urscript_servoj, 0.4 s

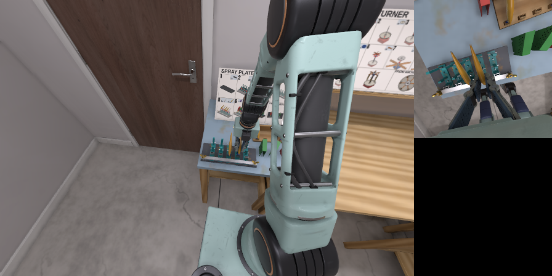R joints -20 32 -11 123 13 26 -4, 421 69 98, 0 -1 -100, 5 -100 1, 13. Torso joints 434. Base. Camera -8 149 741, 57 11 -81, 19 -98 0
servoj([-0.3501, 0.5542, -0.1967, 2.1526, 0.2211, 0.4550, -0.0699])
rq_move(231)
set_torso([0.434])
set_base([0.000, 0.000, 0.0000])

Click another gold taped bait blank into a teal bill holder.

servoj([-0.3486, 0.5624, -0.1951, 2.1506, 0.2241, 0.4499, -0.0684])
rq_move(255)
